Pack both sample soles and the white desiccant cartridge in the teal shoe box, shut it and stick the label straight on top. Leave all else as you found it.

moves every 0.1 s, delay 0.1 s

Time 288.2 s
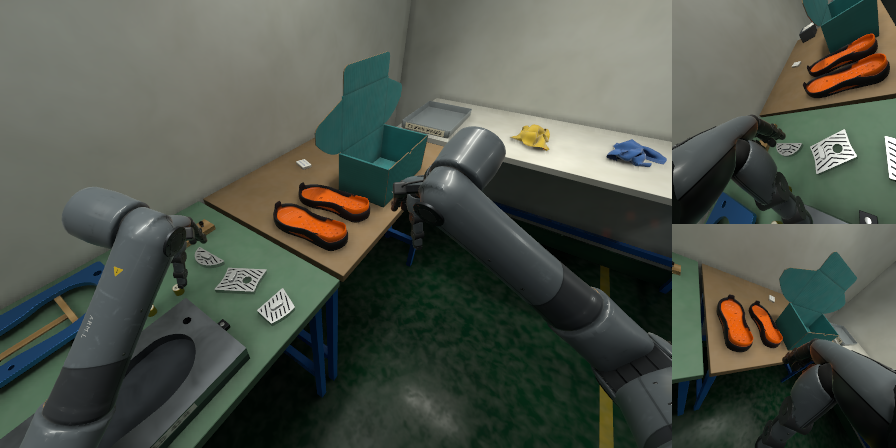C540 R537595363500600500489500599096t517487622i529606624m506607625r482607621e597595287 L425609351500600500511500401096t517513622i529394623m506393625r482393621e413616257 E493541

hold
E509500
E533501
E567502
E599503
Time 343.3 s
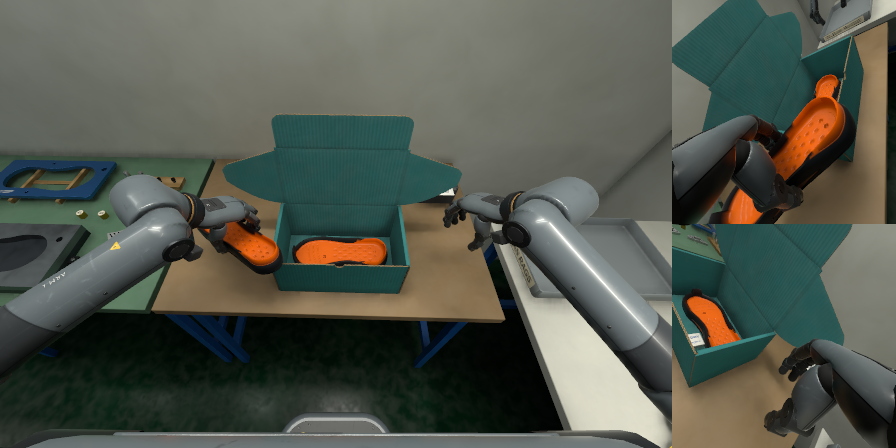C552 R571631346500600500460500592056t517511624i527583625m506583625r484584621e611598242 L454627342491599506442500418058t517488624i527414625m506414625r484412621e384591251 E500552

L553500512500483499500
L552502514500483500500
L552503515501484500500
L552503515501484500500
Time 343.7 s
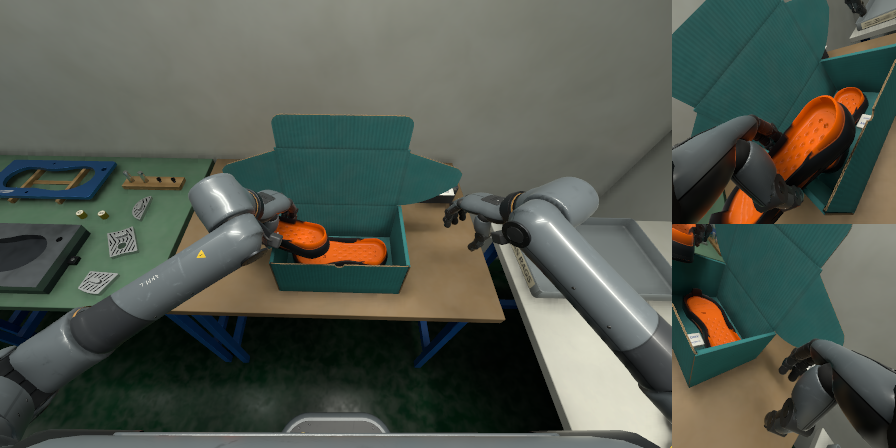C552 R571631346500600500460500592056t517511624i527583625m506583625r484584621e611598241 L473628347490599503462500408058t517488624i527415624m506414625r484412621e401604267 E500552

L552503514501484500500
L551503514501484500500
L549503514500485500500
L545503513500486500500
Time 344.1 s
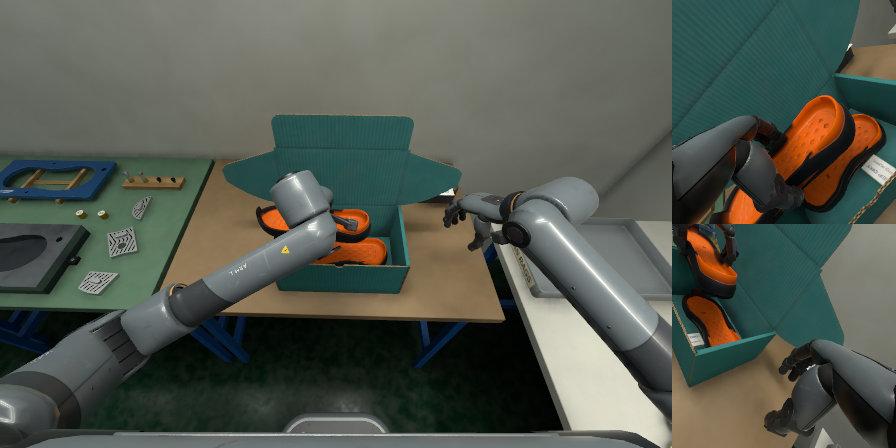C552 R571631346500600500460500592056t517511624i527583625m506583625r484584621e611598241 L495630353490599501485499401058t517488624i527415624m506414625r484412621e424608280 E500552

L535502510501489500500
L524501506501493500500t501480497i500512500
L511500503
L502500501500499499500
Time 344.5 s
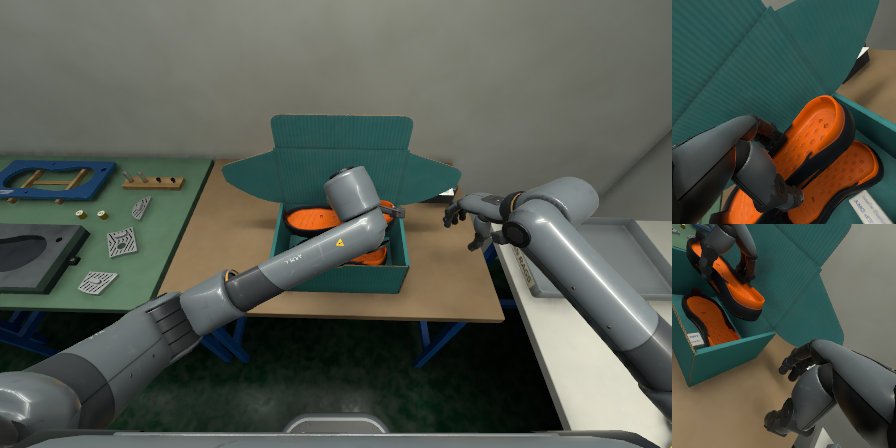C552 R571631346500600500460500592056t517511624i527583625m506583625r484584621e611598241 L506630356489599500497500400058t517488624i527414625m506414625r484412621e436608285 E500552

hold
L500500499
Li500513499
Li500513499
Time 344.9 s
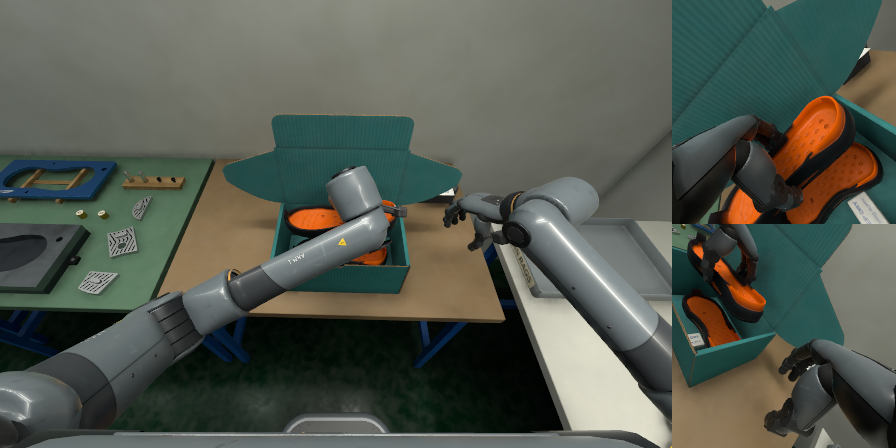C552 R571631346500600500460500592056t517511624i527583625m506583625r484584621e611598241 L506631356490599500497500400058t517488624i527415625m506414625r484412621e436608285 E500552

L500505501500502500500i500513499
L499515504500506500500i500512500
L498528505500506500500i500512500
L499538503500504500500i500512500
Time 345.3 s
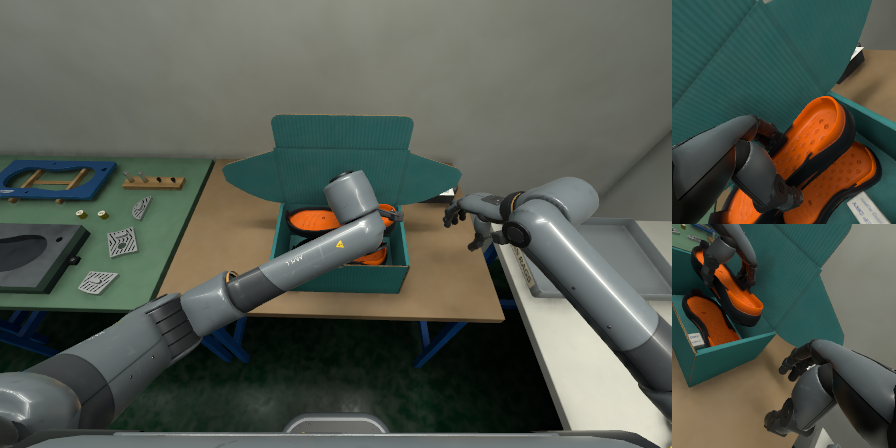C552 R571631346500600500460500592056t517511624i527583625m506583625r484584621e611598241 L506637358490599501491500400057t517488624i527415625m506414625r484412621e435608284 E500552

L499541501i500512499e496505493
L500537500t501479497i500513499e498504494
L500529500i500513499e500504494
L500521499i500512499e501503495
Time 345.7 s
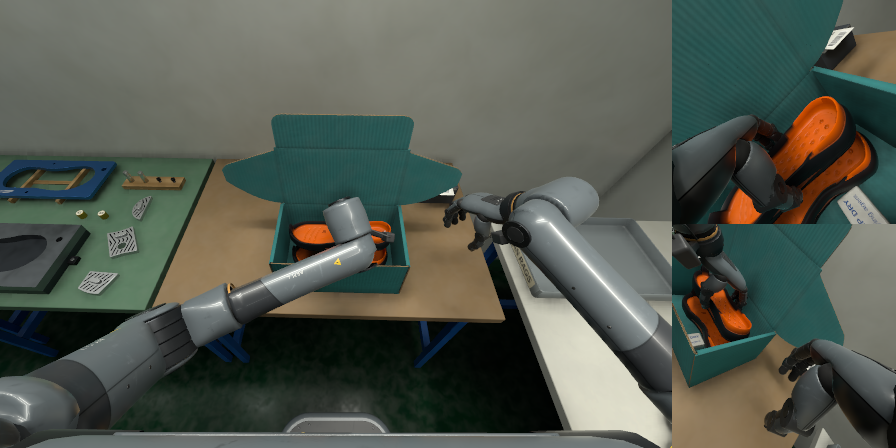C552 R571631346500600500460500592056t517511624i527583625m506583625r484584621e611598241 L506653358490599500490499401057t516488624i527415625m506414625r484412621e434610281 E500552

L500515499i500512499m499507499e500502497
L500513499i500512499m499507499
L500509500i500512500m499507499
L500504500t502480498i501511500m499507499r500502500
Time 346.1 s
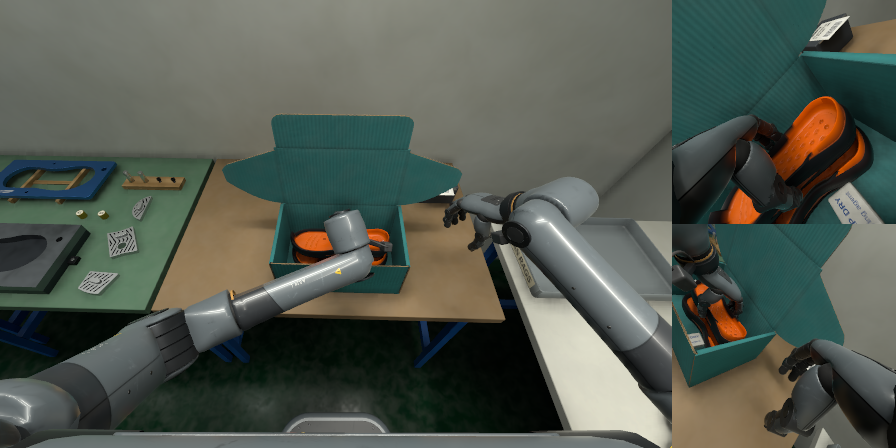C552 R571631346500600500460500592056t517511624i527583625m506583625r484584621e611598241 L506659358490599501490500401057t516488623i527415625m506414625r484412621e435611280 E500552

Li501511500m499507499
Lt502480497i501512499m499507499
Li501512499m499507499r499502500
Lt501490499i500506500m500504499r500501500
Lt500499500i500500501m500500501r500501500
Lt500501500i500499500m500499500r500499500
